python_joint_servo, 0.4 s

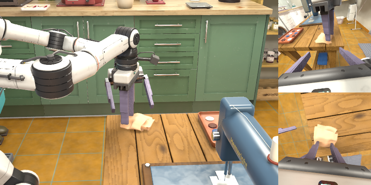R joints 88 25 -84 76 -93 95 -104, 542 -135 825, 0 0 -100, -42 -91 0, 50. L joints 67 25 -72 65 123 -56 -70, 577 -33 808, 3 -87 -50, -100 -3 -1, 128. Torso joints 239. Camera 389 -1086 1325, 18 90 -40, 98 -20 0
right.servo_j([1.542, 0.438, -1.458, 1.333, -1.621, 1.664, -1.816])
right.gripper.move(0.050)
left.servo_j([1.170, 0.438, -1.258, 1.131, 2.141, -0.973, -1.230])
left.gripper.move(0.128)
torso.move(0.239)

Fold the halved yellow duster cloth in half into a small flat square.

right.servo_j([1.540, 0.434, -1.460, 1.302, -1.627, 1.658, -1.843])
